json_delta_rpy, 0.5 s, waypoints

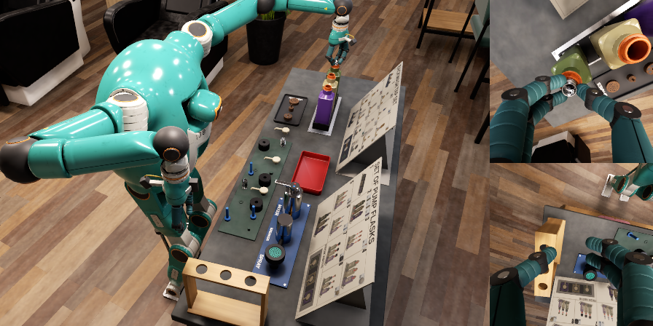R 269 -434 1092, 0 0 -100, -26 97 0, 36, tips 0 -27 145, 12 26 147, -12 26 147. L 485 581 1009, 3 7 -100, -57 -82 -7, 10, tips 0 14 145, 12 -14 146, -12 -12 146. Base. Camera 605 -985 1866, -23 69 -69, 95 31 0

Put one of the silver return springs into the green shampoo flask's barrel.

{"right": {"position": {"x": -0.4, "y": 0.7, "z": -0.8}, "grip": 0.28, "thumb": {"thumb_x": 0.0, "thumb_y": 0.1, "thumb_z": 0.0}, "index": {"index_x": 0.0, "index_y": 0.1, "index_z": -0.1}, "middle": {"middle_x": 0.0, "middle_y": -0.7, "middle_z": 0.0}}, "left": {"grip": 0.16, "thumb": {"thumb_x": 0.0, "thumb_y": 5.7, "thumb_z": 0.4}, "index": {"index_x": 0.0, "index_y": -6.0, "index_z": 0.1}, "middle": {"middle_x": 0.0, "middle_y": -5.8, "middle_z": 0.1}}, "base": {"forward": -0.1, "left": -0.1, "turn_left": 0.0}}
